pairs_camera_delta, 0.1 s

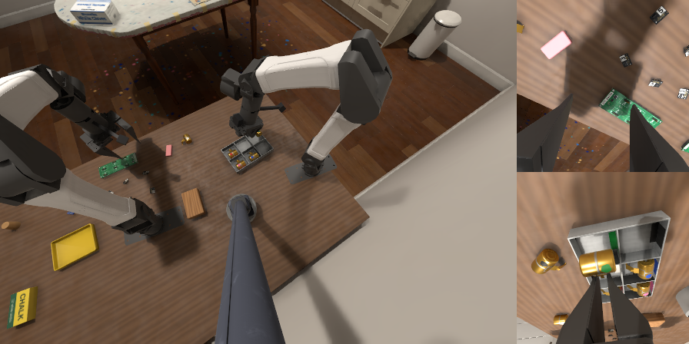R -23 -146 660, -24 51 83, 59 75 -30, 11. L -448 -79 596, 3 38 92, -61 74 -29, 75. Camera 619, 0 -36 -93

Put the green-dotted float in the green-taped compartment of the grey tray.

R: position x=+0 y=+0 z=+3 rotation rx=+0.1 ry=-0.1 rz=+0.1 grip=-3 | L: position x=+0 y=+0 z=+0 rotation rx=+0.1 ry=+0.0 rz=+0.0
